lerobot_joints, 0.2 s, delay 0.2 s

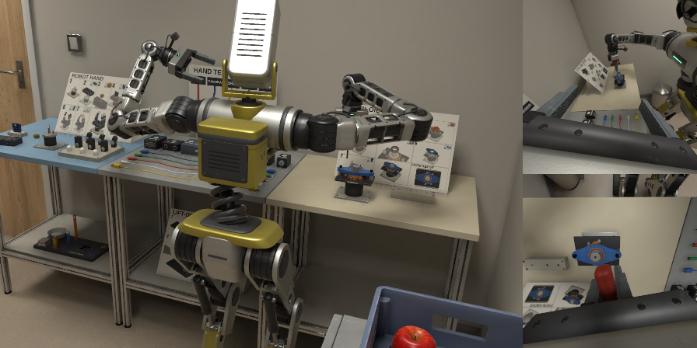R joints 92 54 -76 111 -83 104 -136, 407 -227 192, 0 0 -100, -24 97 0, 17. L joints 33 67 18 104 -41 91 -60, 340 291 404, 19 -94 -28, -90 -6 -43, 110. Torso joints 362. Base. Camera -1310 -551 704, 88 33 -35, 36 -93 3
{"right_j1.pos": 91.9, "right_j2.pos": 53.9, "right_j3.pos": -75.7, "right_j4.pos": 110.7, "right_j5.pos": -83.5, "right_j6.pos": 104.4, "right_j7.pos": -136.5, "right_grip.pos": 16, "left_j1.pos": 32.6, "left_j2.pos": 67.0, "left_j3.pos": 17.9, "left_j4.pos": 103.9, "left_j5.pos": -40.5, "left_j6.pos": 90.7, "left_j7.pos": -59.6, "left_grip.pos": 100, "t1.pos": 361.7, "forward.pos": 0.0, "left.pos": 0.0, "turn_left.pos": 0.0}

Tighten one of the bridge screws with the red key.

{"right_j1.pos": 90.0, "right_j2.pos": 52.2, "right_j3.pos": -76.3, "right_j4.pos": 112.3, "right_j5.pos": -84.5, "right_j6.pos": 102.5, "right_j7.pos": -155.9, "right_grip.pos": 0, "left_j1.pos": 32.7, "left_j2.pos": 67.1, "left_j3.pos": 17.9, "left_j4.pos": 103.9, "left_j5.pos": -40.5, "left_j6.pos": 90.7, "left_j7.pos": -59.6, "left_grip.pos": 100, "t1.pos": 361.1, "forward.pos": 0.0, "left.pos": 0.0, "turn_left.pos": 0.0}
